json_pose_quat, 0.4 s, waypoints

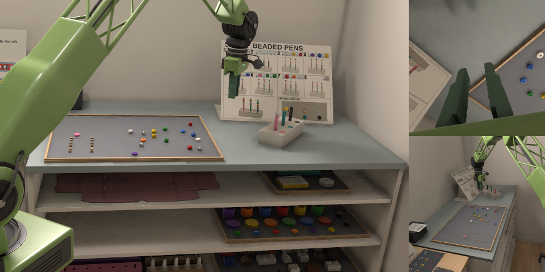R 962 -168 123, 1 0 -100, -100 -6 0, 24. Base. Camera -543 -702 579, 86 36 -35, 41 -91 8
{"arm": {"position": [0.962, -0.168, 0.123], "rotation": [0.000, -0.727, 0.686, -0.003], "gripper": 0.024}, "base": [0.000, 0.000, 0.000]}

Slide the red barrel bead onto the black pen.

{"arm": {"position": [0.922, -0.045, 0.040], "rotation": [0.001, -0.736, 0.677, 0.001]}}
